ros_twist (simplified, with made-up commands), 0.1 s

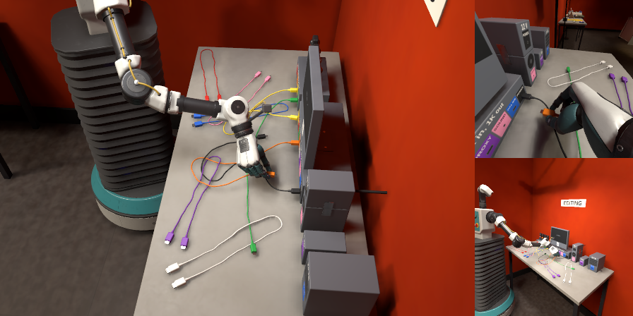R 371 -736 56, 49 -27 -83, -47 -88 1, 3, tips 15 33 124, 16 59 126, 6 44 70, -9 41 62, -21 39 56. Base. Camera 25 -1567 1089, 19 65 -73, 96 -29 0

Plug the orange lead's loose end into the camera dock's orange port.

twist: {linear: {x: 0.056, y: 0.232, z: 0.043}, angular: {x: -0.01, y: 0.00, z: -0.15}}
gripper: {position: 0.000}
thumb: {thumb_x: 0.005, thumb_y: 0.014, thumb_z: -0.004}
index: {index_x: 0.010, index_y: -0.015, index_z: -0.008}
middle: {middle_x: 0.000, middle_y: 0.001, middle_z: -0.017}
ring: {ring_x: -0.005, ring_y: -0.001, ring_z: -0.013}
little: {little_x: 0.000, little_y: 0.000, little_z: 0.000}
cmd_vel: {linear: {x: 0.000, y: 0.000}, angular: {z: 0.00}}
